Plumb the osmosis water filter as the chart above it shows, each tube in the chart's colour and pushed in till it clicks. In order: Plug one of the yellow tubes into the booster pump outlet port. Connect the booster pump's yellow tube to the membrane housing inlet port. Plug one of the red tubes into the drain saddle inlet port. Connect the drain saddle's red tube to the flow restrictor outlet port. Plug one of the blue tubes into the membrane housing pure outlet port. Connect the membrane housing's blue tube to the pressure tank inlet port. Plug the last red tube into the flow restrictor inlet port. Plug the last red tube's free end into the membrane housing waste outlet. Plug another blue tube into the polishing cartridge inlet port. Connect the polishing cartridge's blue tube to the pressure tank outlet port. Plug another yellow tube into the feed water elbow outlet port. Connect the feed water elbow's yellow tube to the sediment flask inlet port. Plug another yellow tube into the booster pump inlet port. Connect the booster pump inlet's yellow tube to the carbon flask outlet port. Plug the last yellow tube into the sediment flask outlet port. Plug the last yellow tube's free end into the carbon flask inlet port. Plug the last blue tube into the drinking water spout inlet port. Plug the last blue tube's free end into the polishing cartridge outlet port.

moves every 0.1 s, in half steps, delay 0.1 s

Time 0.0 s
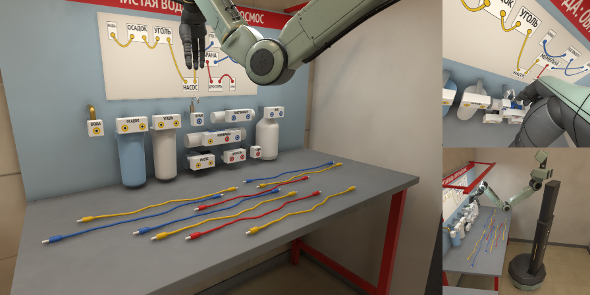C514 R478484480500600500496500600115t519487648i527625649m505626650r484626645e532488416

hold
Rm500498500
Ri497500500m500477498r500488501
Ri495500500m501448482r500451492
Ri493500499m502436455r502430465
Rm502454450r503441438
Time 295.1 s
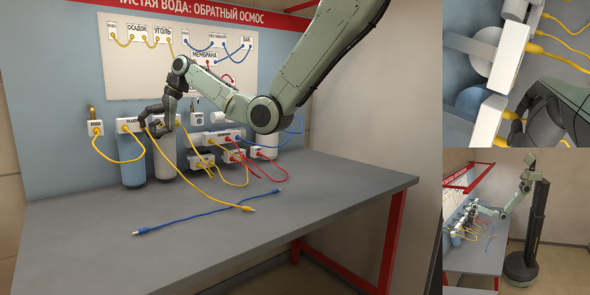C514 R433539479410541484538590519000t522545627i525567630m508553578r486550571e534519427

R485494528m500501498r500501498
Rr500501498
R491496516r500501499
R498498504
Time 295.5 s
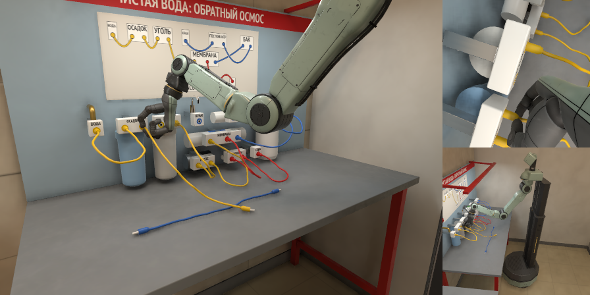C514 R433539480410542485539590519000t522545627i525567630m508554576r486551568e534519428

R498498504
hold
R499498506
hold
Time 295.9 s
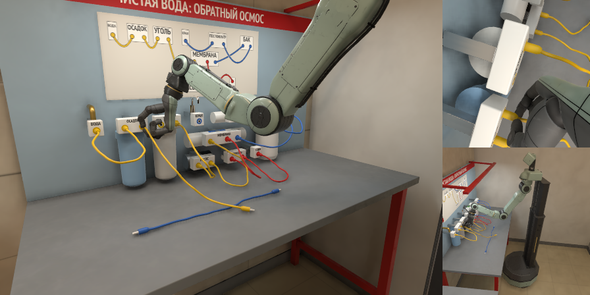C514 R433539479410541485538590519000t522545627i525567630m508554576r486552567e535520427

R497498505
hold
hold
R499498502t504523486i505476484
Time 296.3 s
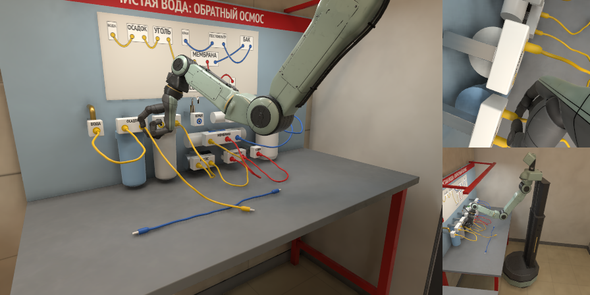C514 R433539479410541485538590519000t522545627i525567630m508554576r486552567e535520427

R500500500t502516491i503483490m500499503r500499503
R501500498t501502498i501498497m500498509r500499506
R505498498t500491502i499509500m500499508r500497511
R525490496t499490502i498511500m499500507r500498509
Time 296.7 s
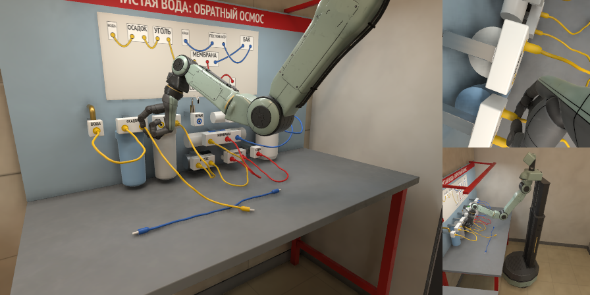C514 R433539479410541485538590520000t523544627i525568630m508552582r486550572e535520427

R549484490503498499500t499490502i498511501m499500507r500499506
R551482487515492494500t500496500i499504501
R540484485529486488500m500500503
R526490485539478483500t500501500i500498500
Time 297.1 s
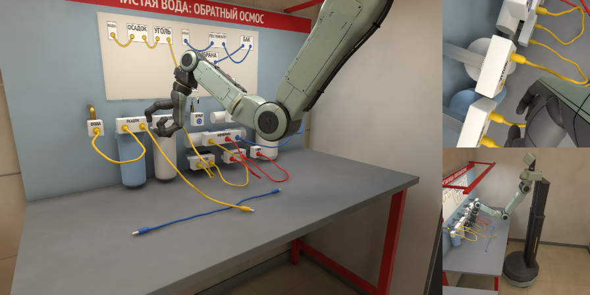C514 R442535477412545485540587528012t522534629i523579631m507552589r486549579e539523424

R518494485546474477500
R518494485549474472500
R525496484547474469500
R534498484543474467500
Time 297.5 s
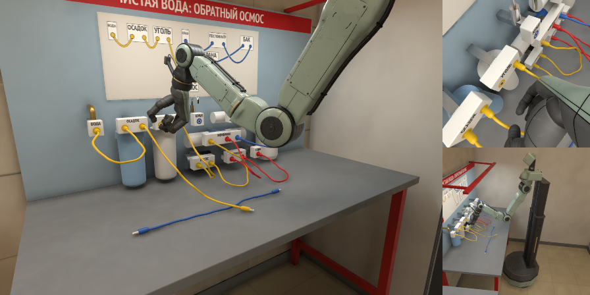C514 R448535474425565488545563563011t522535629i523577630m508552590r486549579e539526418

R541500484542474464500
R551504482540474460500
R561510481536474456500
R570516481531476451500
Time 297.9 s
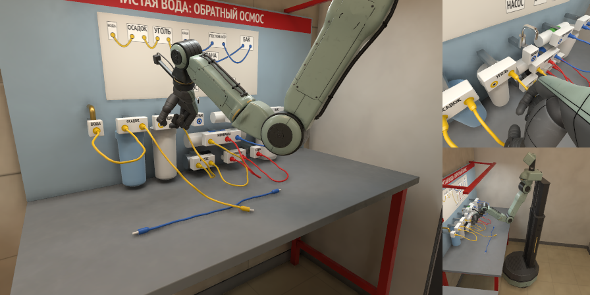C514 R459536471448586498542527587011t522535629i523577630m508552590r486549579e541528411

R577520480528478449500
R585524478522478446500
R593530476519480444500
R601536478514482441500
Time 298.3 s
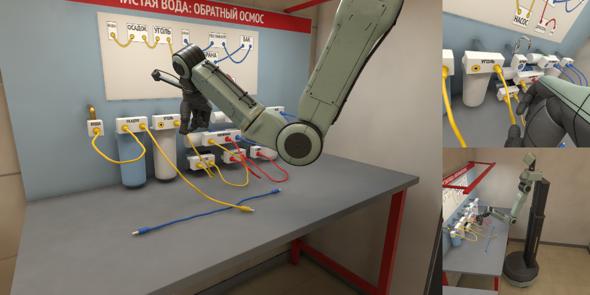C514 R479541467484598511530495595011t522535629i523577630m508552590r486549579e549532403

R606540476507484440500
R609542475503486440500
R609542475499488443500
R602540476496490448500
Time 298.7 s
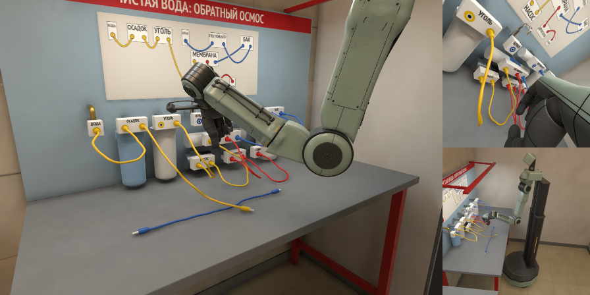C514 R504549462526595517512480597011t522535629i523577630m508552590r486549579e561536396

R594542478495490451500
R576548482494492460500
R558556486494496469500
R534558491496498482500
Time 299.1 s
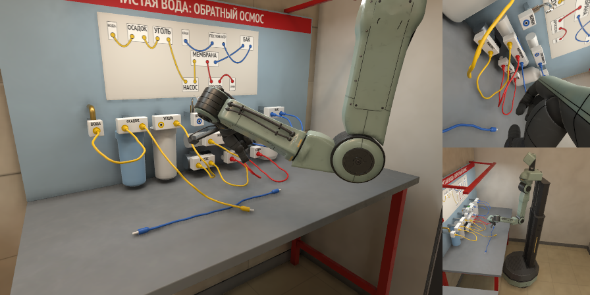C514 R524559457554583516499482598011t522535629i523577630m508552590r486549579e575538392

R515550497499500493500
R505530498
hold
hold
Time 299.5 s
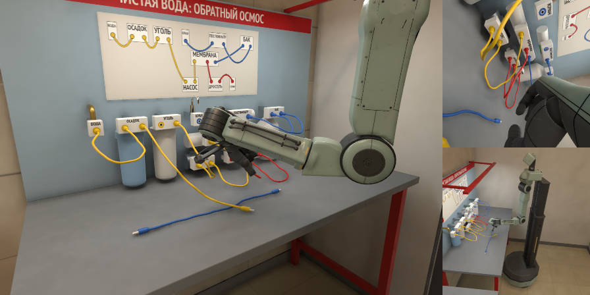C514 R528567456559579515498482598011t522535629i523577630m508552590r486549579e579538390

hold
R491522491498502508500
R484544480496502516500
R484558471494504519500
R485564465494508524500
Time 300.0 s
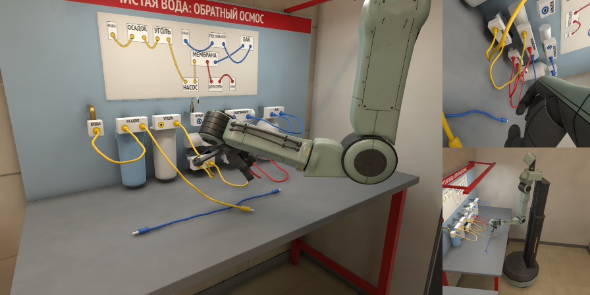C514 R525574453553584513500484599011t522535629i523577630m508552590r486549579e581538389

R486564463493510526500
R488562464492508523500
R494558474494506515500
R497552485495504509500t500501500i500498500
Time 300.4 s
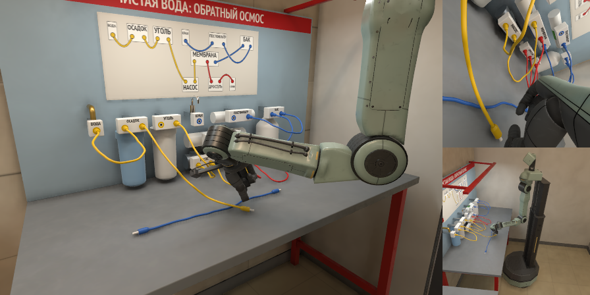C514 R522587446540592507508489599011t522535629i523577630m508552590r486549579e584538389

R498542495t500504499i501495500
R501532498
R500518500t500503500i501495500
Rt500502500i500495500
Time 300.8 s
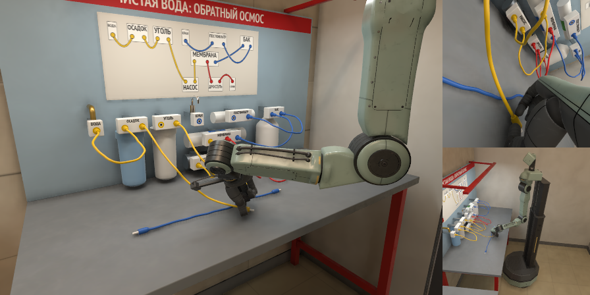C514 R522597444536593504510492599006t522538628i524573631m508552590r486549579e585538388

Ri500495500
Rt500499499i500498499
Rt501504497i501495496m500500497r500500498
Rt501510495i502491494m500500496r500500496
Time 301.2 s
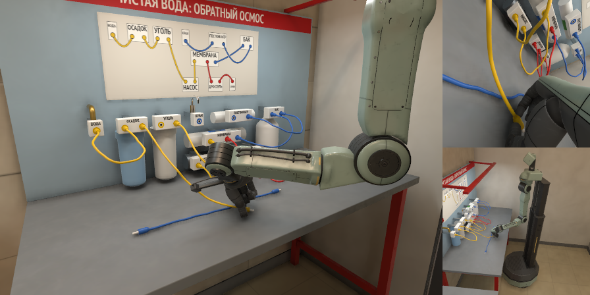C514 R522598444536593504510492599003t522539629i524570631m508552590r486549579e585538388

Rt501512495i502490495
Rt501512495i502489495m500500496r500500497
Rm500500496r500500497
Rm500500496r500500497
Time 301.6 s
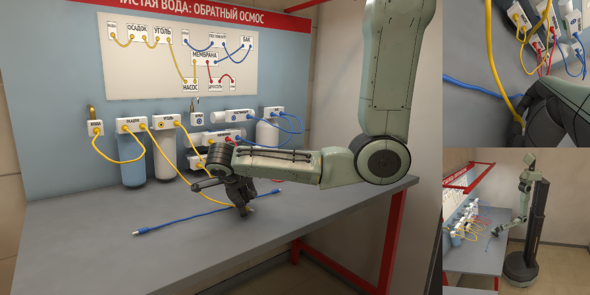C514 R522598444536593504510492599001t522541627i525568630m508552584r486549575e585538388

R500498500t502511496i502489495m500500496r500501497
R499480502500500496500m500500496r500501497
R496460503497498489500
R484444500490492485500i502488494m500501497r500501497
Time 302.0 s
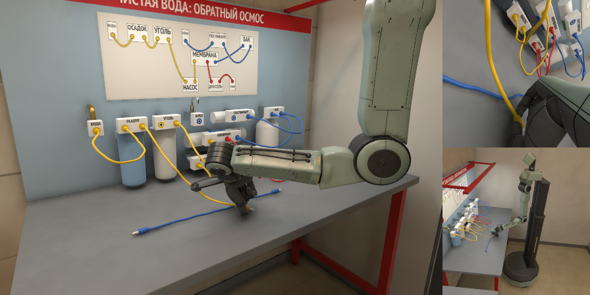C514 R522596444537593504510492599001t522541627i525568630m508553580r486550571e584538389

R471438495484484484500
R456448492474472488500
R445464493468462496500m500501499r500501498
R438470496468456501500
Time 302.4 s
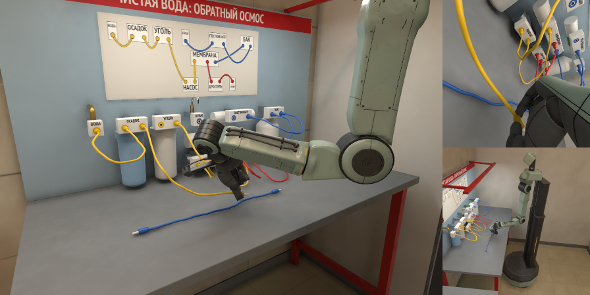C514 R516584443546589498497504600001t522541628i524568630m508553577r486551569e577538391

R436468497467450502500
R434468500469446506500
R435466503473444508500
R439464508477442508500
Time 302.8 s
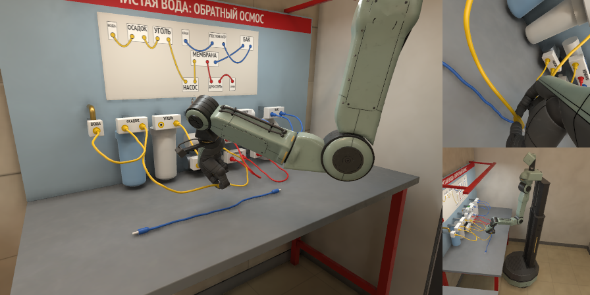C514 R500576442547588494455529585002t522540628i524568630m508554576r486551567e567537394

R443464512481442510500
R444464515486442513500
R447462519490440515500
R447462526491440516500
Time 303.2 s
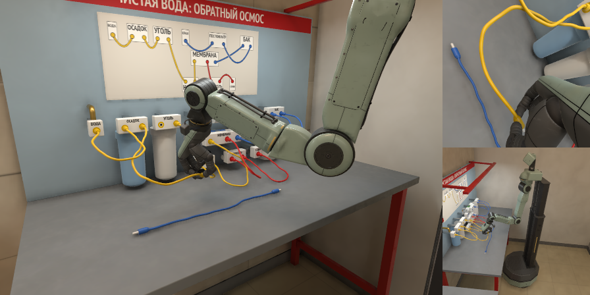C514 R488569444542591501425534557002t522541628i524568630m508554576r486551567e562536398

R450462530496442516500
R451460535501442519500
R451458539504442523500
R455458544505444523500
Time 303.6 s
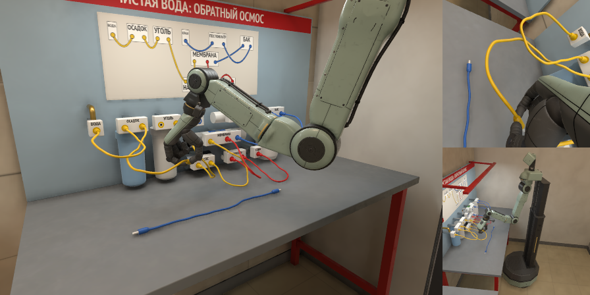C514 R476560451527595515404525515002t522541628i524568630m508554576r486551567e557534404

R457456549509444525500
R459454558513446530500
R463452564517450532500
R466456566518460530500
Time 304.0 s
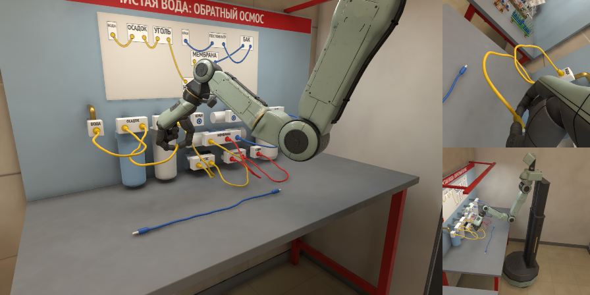C514 R465550463499596528404506474002t522541628i524568630m508554576r486551567e553532412

R467460569516468525500
R467470569513476518500
R464478569508486514500
R467488561505492507500
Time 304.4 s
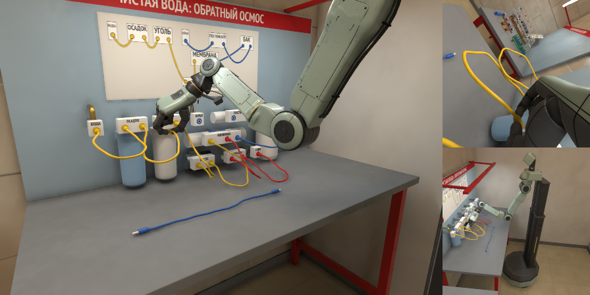C514 R456541478472590535414493450002t522541628i524568630m508554576r486551567e549528422

R470494550503498504500
R483498527
hold
R501500498502500501500
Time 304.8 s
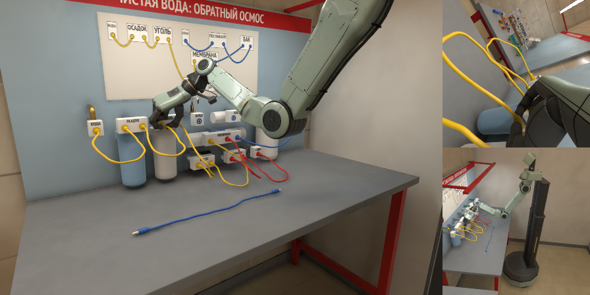C514 R450539489468588536416491447002t522541628i524568630m508554576r486551567e544523430

R501500498
hold
hold
hold
